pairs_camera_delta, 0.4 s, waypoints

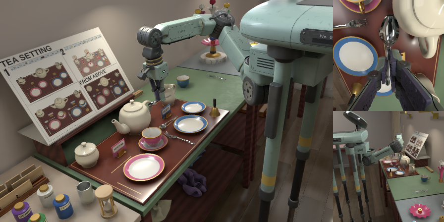R -22 -57 1130, 15 83 54, -73 -27 63, 5. Base. Camera 643, -9 -87 -49

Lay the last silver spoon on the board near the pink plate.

position x=-81 y=+68 z=-106 rotation rx=-1.0 ry=-8.4 rz=-4.2 grip=-5 | base forward=+0 left=+0 turn_left=+0.0
